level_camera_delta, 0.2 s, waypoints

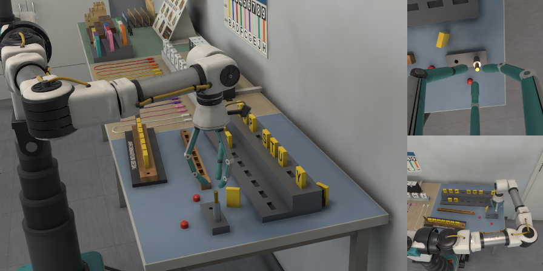R -14 680 1222, 0 100 0, -38 0 -93, 31, tips 0 -22 200, 19 11 199, -19 11 199. Base. Camera 813, -3 42 91, 100 6 0

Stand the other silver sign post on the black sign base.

R500518495500500500501t500500500i499499500m501500500
